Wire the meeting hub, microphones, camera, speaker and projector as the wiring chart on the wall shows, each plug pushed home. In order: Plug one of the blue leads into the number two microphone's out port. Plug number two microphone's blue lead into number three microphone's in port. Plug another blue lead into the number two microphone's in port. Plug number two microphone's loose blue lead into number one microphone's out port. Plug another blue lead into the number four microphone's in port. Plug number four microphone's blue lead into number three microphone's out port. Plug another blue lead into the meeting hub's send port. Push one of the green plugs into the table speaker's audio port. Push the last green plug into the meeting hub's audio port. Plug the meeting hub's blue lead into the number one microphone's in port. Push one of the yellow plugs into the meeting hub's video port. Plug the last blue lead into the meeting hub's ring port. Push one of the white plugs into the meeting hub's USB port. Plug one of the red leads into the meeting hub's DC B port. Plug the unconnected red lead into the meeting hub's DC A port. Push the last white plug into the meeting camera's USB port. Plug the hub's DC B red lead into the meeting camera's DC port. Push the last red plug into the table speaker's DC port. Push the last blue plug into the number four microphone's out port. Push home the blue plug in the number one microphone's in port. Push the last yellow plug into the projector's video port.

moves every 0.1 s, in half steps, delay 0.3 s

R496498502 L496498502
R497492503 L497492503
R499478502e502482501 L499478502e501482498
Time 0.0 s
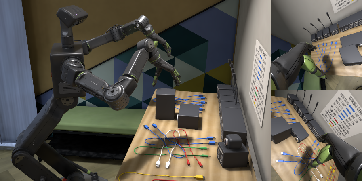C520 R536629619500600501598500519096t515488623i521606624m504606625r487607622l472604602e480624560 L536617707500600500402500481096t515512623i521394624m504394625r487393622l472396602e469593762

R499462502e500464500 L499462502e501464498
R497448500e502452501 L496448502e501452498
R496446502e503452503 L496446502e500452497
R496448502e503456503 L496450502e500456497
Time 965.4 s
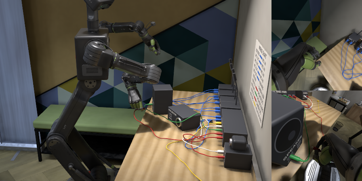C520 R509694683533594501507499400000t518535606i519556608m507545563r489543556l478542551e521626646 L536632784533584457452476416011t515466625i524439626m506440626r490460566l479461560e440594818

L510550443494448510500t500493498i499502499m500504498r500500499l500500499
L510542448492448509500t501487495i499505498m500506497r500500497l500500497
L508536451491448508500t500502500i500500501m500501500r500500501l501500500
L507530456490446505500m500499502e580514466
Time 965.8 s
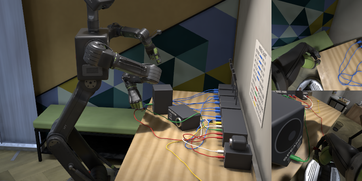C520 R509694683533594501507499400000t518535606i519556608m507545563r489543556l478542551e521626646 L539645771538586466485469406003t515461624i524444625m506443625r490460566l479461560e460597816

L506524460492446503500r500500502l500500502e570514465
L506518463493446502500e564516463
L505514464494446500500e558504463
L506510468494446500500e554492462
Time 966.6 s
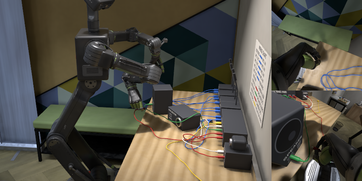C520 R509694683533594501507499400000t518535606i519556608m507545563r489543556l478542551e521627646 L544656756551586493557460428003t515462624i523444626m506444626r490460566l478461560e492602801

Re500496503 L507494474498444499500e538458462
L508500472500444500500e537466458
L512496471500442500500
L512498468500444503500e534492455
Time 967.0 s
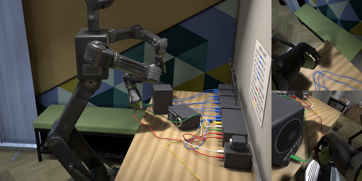C520 R509694683533594501507499400000t518535606i519556608m507545563r489543556l478542551e521626646 L545656752551585513580458457003t515462624i523444626m506444626r490460566l478461560e501596794

L512500465500442503500e533488452
L515500465502442504500
L516502463499444507500
L517506462498442509500
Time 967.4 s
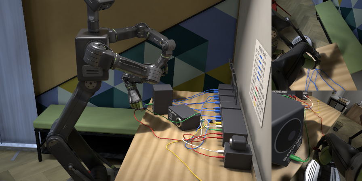C520 R509694683533594501507499400000t518535606i519556608m507545563r489543556l478542551e521627646 L547656746539585534591460495003t515462624i523444626m506444626r490460566l478461560e509591784

L518506460496442507500
L520506459496442507500
L520506456495442509500
L521508455494442510500
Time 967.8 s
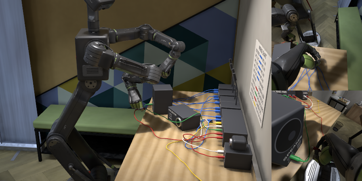C520 R509694683533594501507499400000t518535606i519556608m507545563r489543556l478542551e521626646 L550657739517587546587465535003t515462624i523444626m506444626r490460566l478461560e515593775

L522510456491442511500
L522510456489442509500
L521512455489440509500
L521514452488440508500
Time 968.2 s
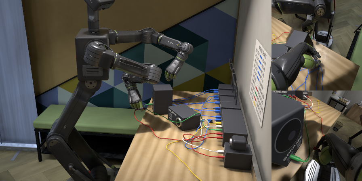C520 R509694683533594501507499400000t518535606i519556608m507545563r489543556l478542551e521626646 L554660730490589544566473570003t515462624i523444626m506444626r490460566l478461560e518597766

L519516450486440507500
L518516452485442505500
L516520451485440503500
L515524446485440503500
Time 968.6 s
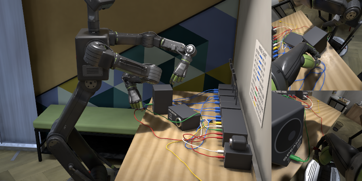C520 R509694683533594501507499400000t518535606i519556608m507545563r489543556l478542551e521626646 L558663719467591526530483594003t515462624i523444626m506444626r490460566l478461560e520603761

L510530443486444501500
L504534443487452499500
L499532452491468498500
L495526466494484498500
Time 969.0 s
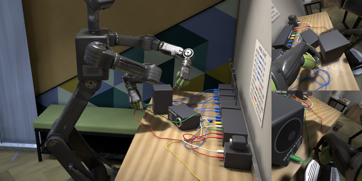C520 R509694683533595501507499400000t518535606i519556608m507545563r489543556l478542551e521626646 L562668708458591499486494599003t515462624i523444626m506444626r490460566l478461560e518609765

L494514482498494499500
hold
hold
hold
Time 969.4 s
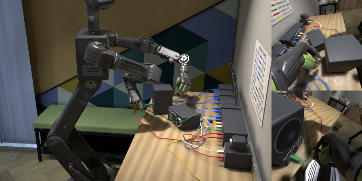C520 R509694683533595501507499400000t518535606i519556608m507545563r489543556l478542551e521626646 L562675698460590486467500594003t515462624i523444626m506444626r490460566l478461560e515614768

hold
L494508492
L490518484
L487526478498500499500
L488530477
L486528477
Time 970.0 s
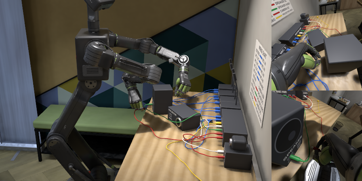C520 R509694683533594501507499400000t518535606i519556608m507545563r489543556l478542551e521626646 L562676698460591486466500594003t515462624i523444626m506444626r490460566l478461560e515615768

L489520480
L489514485
L488508490
hold
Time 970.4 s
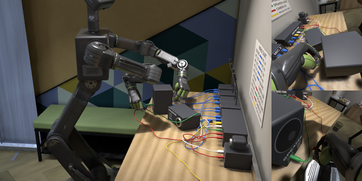C520 R509694683533595501507499400000t518535606i519556608m507545563r489543556l478542551e521626646 L560682693460591485466501594003t515462624i523444626m506444626r490460566l478461560e515618766

hold
hold
hold
hold
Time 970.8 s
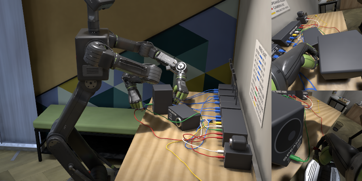C520 R509694683533594501507499400000t518535606i519556608m507545563r489543556l478542551e521626646 L558684691460591485466501594003t515462624i523444626m506444626r490460566l478461560e515620766

R503490503t501510495i503489493
R509484508t501513493i503486491
R519488509t501514493i503485491
R524494505t501514492
R527498505e501500493
R526500504e499506489
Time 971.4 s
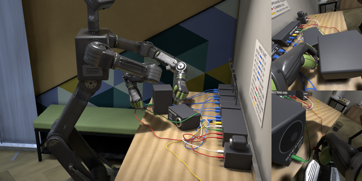C520 R510692684533594501507499400000t518535606i519555608m507545563r489543556l478542551e521625646 L558684691461591485466501594003t515462624i523444626m506444626r490460566l478461560e515620766

R521504503500500500500e498508493
R516506500e498506496
Re500504497
hold
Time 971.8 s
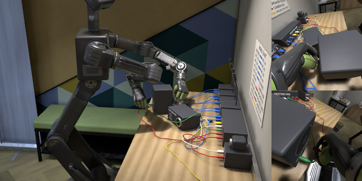C520 R516692685532595501507499400000t517535606i519555608m507545563r489543556l478542551e522625645 L558684691461591485466501594003t515462624i523444626m506444626r490460566l478461560e515619765

R498498499
hold
hold
hold
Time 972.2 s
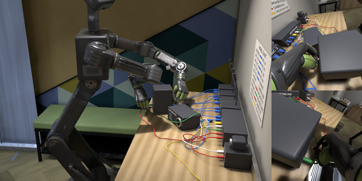C520 R518693685532595501507499400000t517535606i519555608m507545563r489543556l478542551e521626645 L558684691461591485466501594003t515462624i523444626m506444626r490460566l478461560e515620766

hold
R501498498
R506498500
R506498500
R506498500
R506498500e498504496
R504498498e498506496
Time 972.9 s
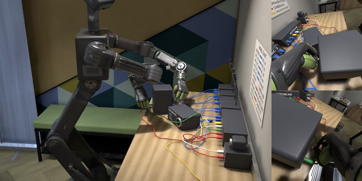C520 R519693685533595501507499400000t517535606i519555608m507545563r489543556l478542551e522625645 L558684691461591485466501594003t515462624i523444626m506444626r490460566l478461560e515620766

R501498498
R501498498t503516491i503484490
Rt503519488i503482487
Rt504522486i505479484
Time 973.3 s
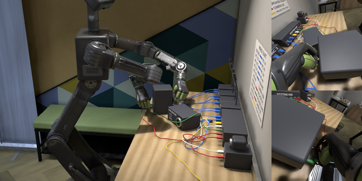C520 R521693686532595501507499400000t517535606i519555608m507545563r489543556l478542551e521626644 L558684691461591485466501594003t515462624i523444626m506444626r490460566l478461560e515620766

Rt504524484i505477482
Rt505527481i506475479
Rt505529478i507474476
hold
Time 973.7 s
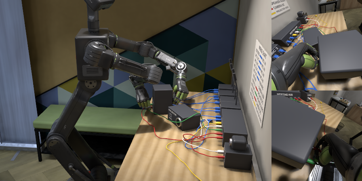C520 R521693686532595501507499400000t517535606i519555608m507545563r489543556l478542551e521626644 L558684691461591485466501594003t515462624i523444626m506444626r490460566l478461560e515620765

Ri507473476
R503498497
R504498498
hold
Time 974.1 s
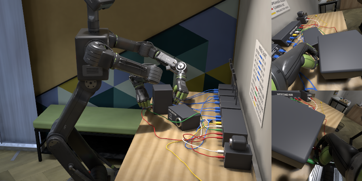C520 R521693686533595501507499400000t517536606i519555608m507545563r489543556l478542551e521626644 L558684691461591485466501594003t515462624i523444626m506444626r490460566l478461560e515620765

R504498498
hold
hold
Rt504525481i506475479
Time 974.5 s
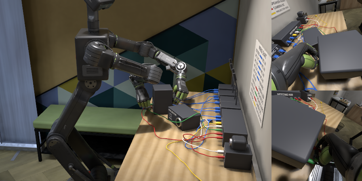C520 R521693686532595501507499400000t517536606i519555609m507545563r489543556l478542551e521626644 L558684691461591485466501594003t515462624i523444626m506444626r490460566l478461560e515620765

R504498498500500497500t504521485i505478483m500500499r500500499l500500499
R503498497499500492500t503517489i504482487l500501499
R501498498502500486500t503513492i503486491
R501496498503500481500t502511493i502488492e499494510
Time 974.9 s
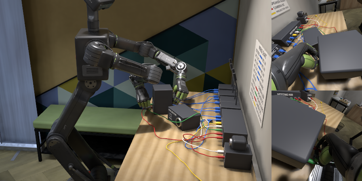C520 R521693686533595501507499400000t517536606i519555609m507545563r489543556l478542551e521626644 L558684691461591485466501594003t515462624i523444626m506444626r490460566l478461560e515620765

R500496497503500481500t502510494i502489493l500500501
Rt502509495i501490494
R500498500501500496500m500500501
Ri500491494
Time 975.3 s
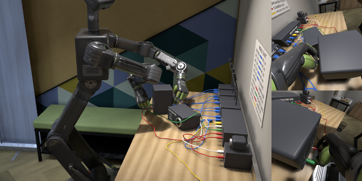C520 R521693686542591502507499400000t517535606i520555609m507545562r490543555l478543550e521626646 L558684691461591485466501594003t515462624i523444626m506444626r490460566l478461560e515620765

Rt503508496i502491495
Ri502492495
hold
Rt502507497
R500496500507500501500i500493496
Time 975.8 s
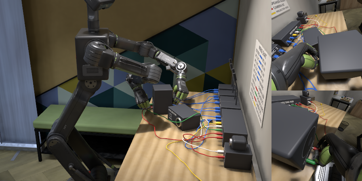C520 R521693686545589502507499400000t517535606i519555609m507545563r490543555l477542551e521626646 L558684691461591485466501594003t515462624i523444626m506444626r490460566l478461560e515620765

R501496498517500502500t502506497e503510469
R500496497521502503500e502516454
R500496497523500501500i501494497e506500463
R500496497521500500500e512480474
R500496497521500500500
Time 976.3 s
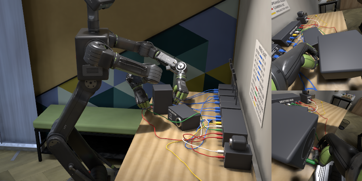C520 R521693686545589507507505400001t517535606i519555609m507545563r490543555l477542551e521626644 L558684691461591485466501594003t515462624i523444626m506444626r490460566l478461560e515620765

R500498497521500503500t502505498
R501498498521500503500
Rt500506498
hold
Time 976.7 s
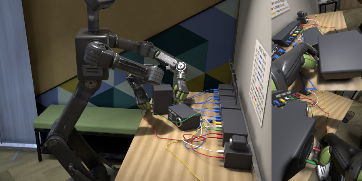C520 R521693686544587521507520402001t518534606i518555609m507545563r490543555l477542551e523625637 L558684691461591485466501594003t515462624i523444626m506444626r490460566l478461560e515620765

hold
hold
hold
hold
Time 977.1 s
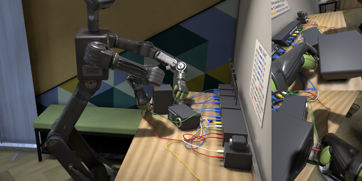C520 R522692686543585529506529404001t517534607i518555609m507545563r490543555l477542551e523625632 L558684691461591485466501594003t515462624i523444626m506444626r490460566l478461560e515620765

R499498502503504500500t502514492i503486491m500500502r500499502l501499502
R499500502503508500500t504524484i506477482r500499503
R500500500500506500500t506532474i508471472r500499502
Ri508471471m500500499r500500499l501500500
Ri508470471l501500499
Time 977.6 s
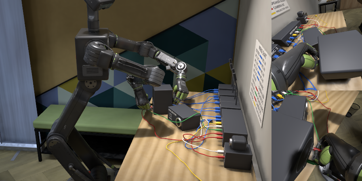C520 R522692686544585529505530405001t517534607i518555609m507545563r490543556l477542551e523625632 L558684691461591485466501594003t515462624i523444626m506444626r490460566l478461560e515620765

hold
Rt506531474i509469470r500501499
hold
hold
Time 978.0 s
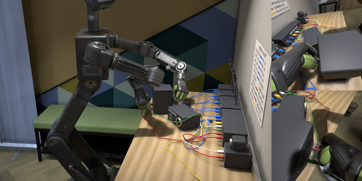C520 R522693687544585528503530405000t517536606i518557609m507545564r490542557l478541552e523625633 L558684691461591485466501594003t515462624i523444626m506444626r490460566l478461560e515620765

R503500497 L497498497
R503500497500502500500
R505500497 L496498499
R507500495500504500500
hold
